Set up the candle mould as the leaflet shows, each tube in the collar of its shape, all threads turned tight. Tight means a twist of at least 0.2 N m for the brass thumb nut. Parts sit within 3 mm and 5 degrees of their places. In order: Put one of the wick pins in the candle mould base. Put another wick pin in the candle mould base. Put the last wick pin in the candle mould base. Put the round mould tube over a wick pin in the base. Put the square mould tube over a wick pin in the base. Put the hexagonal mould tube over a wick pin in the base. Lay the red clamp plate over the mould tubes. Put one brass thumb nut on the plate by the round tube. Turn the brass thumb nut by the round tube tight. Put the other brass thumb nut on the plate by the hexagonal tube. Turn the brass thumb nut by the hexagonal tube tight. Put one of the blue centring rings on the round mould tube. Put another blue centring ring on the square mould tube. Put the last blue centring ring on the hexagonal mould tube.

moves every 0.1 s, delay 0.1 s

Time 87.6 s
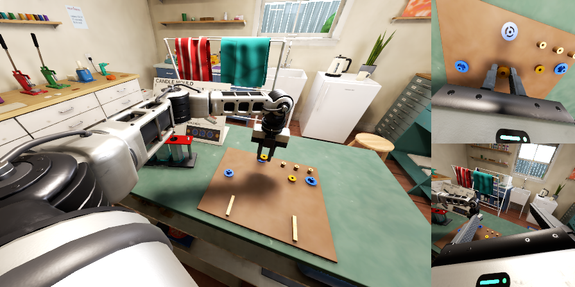C538 R584501270501507600592460502110e607554178 L539594349501600501595499469026e470539341 E541538

L449483501499484501500
L449484501499484501500
L449484501500484500500
L448485502500484500500
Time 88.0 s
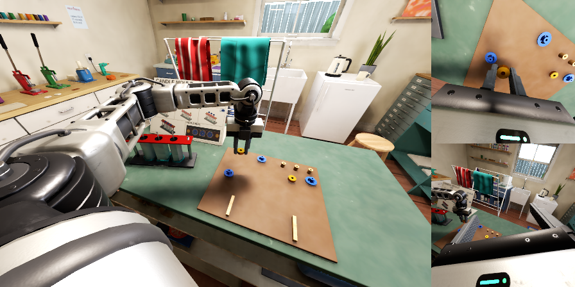C538 R584501270501507600592460502110e607554178 L520588350500600500599500490026e448536342 E541538

L448486503499484501500
L448486505499484501500
L449487506499484500500
L448488506500484500500
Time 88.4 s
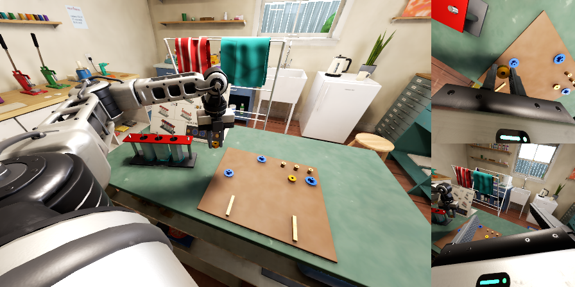C538 R584501270501507600592460502110e607554178 L497581351500600500599499514026e426534336 E541538

L448490507500484501500
L449491509500484501500
L449491510500485500500
L449492511500485500500
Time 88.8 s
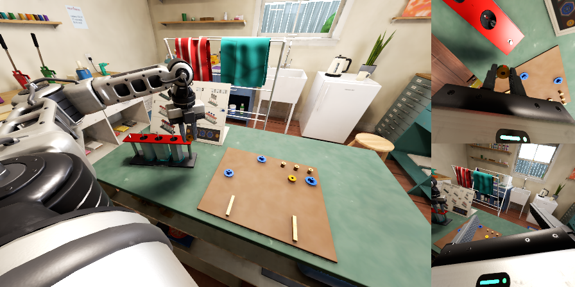C538 R584501270501507600592460502110e607554178 L471576356501600500591499541026e409533326 E541538

L449494512499484501500
L449495513499484501500
Re500499500 L449496514500484500500e483504479
L449496514501484500500
